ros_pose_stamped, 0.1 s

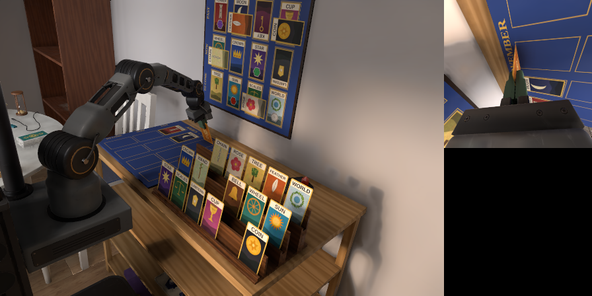R 685 193 101, 37 0 -93, -93 1 -37, 0. Base. Camera -162 -832 635, 62 65 -44, 75 -66 6
pose: {position: {x: 0.6847, y: 0.1935, z: 0.1013}, orientation: {x: -0.693, y: 0.697, z: -0.133, w: 0.130}}
gripper: {position: 0.0000}
base: {forward: 0.0000, left: 0.0000, turn_left: 0.000}

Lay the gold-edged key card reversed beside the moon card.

pose: {position: {x: 0.6812, y: 0.1943, z: 0.0999}, orientation: {x: -0.690, y: 0.694, z: -0.149, w: 0.144}}
gripper: {position: 0.0400}
base: {forward: -0.0001, left: 0.0000, turn_left: -0.001}
